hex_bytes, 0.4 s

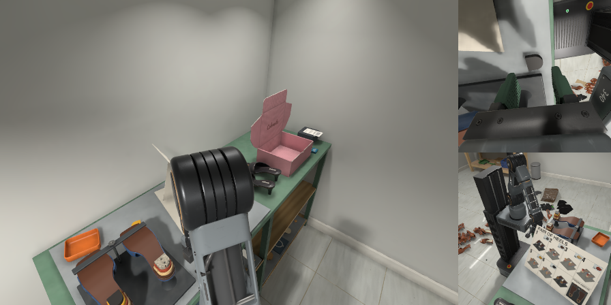R -94 661 396, 0 100 0, 77 0 -64, 53. Base. Camera 741, 0 53 85, 100 0 0

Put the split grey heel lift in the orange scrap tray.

71B78A3F87F37ED8006EF800800800
